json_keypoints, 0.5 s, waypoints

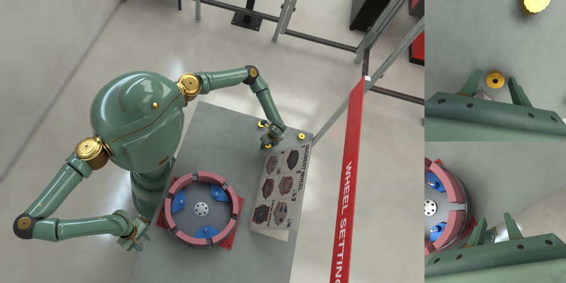R 404 -303 1030, 37 8 -93, 20 -98 0, 39. L 417 505 867, 0 0 -100, 37 93 0, 60. Base. Camera 654 -259 2307, -28 34 -90, 68 73 6
{"right": {"points": [359.8, -311.9, 1141.5, 397.7, -273.9, 1030.2, 409.6, -331.3, 1030.1]}, "left": {"points": [417.1, 505.7, 986.7, 431.6, 542.1, 866.6, 402.5, 468.1, 866.9]}, "base": [0.0, 0.0, 0.000]}

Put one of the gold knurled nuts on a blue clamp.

{"left": {"points": [416.8, 505.8, 986.8, 420.4, 514.6, 866.7, 413.1, 496.0, 866.8]}}
